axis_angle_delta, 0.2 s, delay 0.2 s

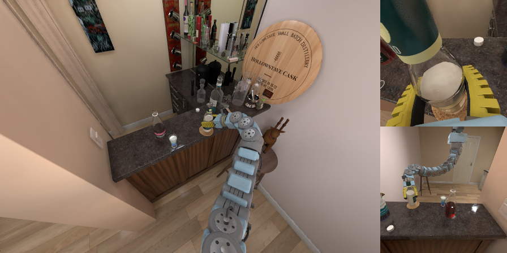R 744 -409 1160, 78 34 -53, 40 -92 0, 58. Base. Head -29 49. Camera 288 -38 1758, 58 -32 -75, -48 -88 0

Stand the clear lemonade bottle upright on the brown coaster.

position: -0.1 0.0 -0.5; rotation: -0.84 0.47 -0.28 0.2; gripper: 4.8
base: 0.0 0.0 0.0
head: -0.1 -0.2
